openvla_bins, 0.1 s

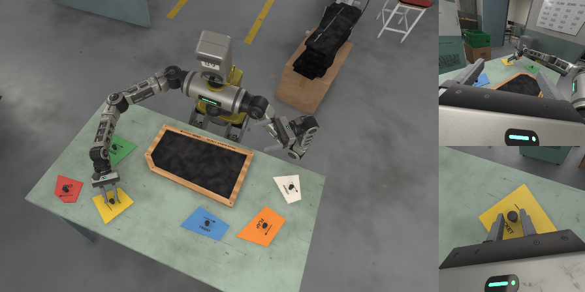R -479 234 1297, 18 96 21, -95 22 -22, 33. L 170 -37 1172, -96 24 -14, -28 -81 51, 110. Base. Camera 1293, 7 -52 -85

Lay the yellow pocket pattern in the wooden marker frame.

128 129 128 127 128 127 0 128 128 128 128 128 128 255 128 128 128
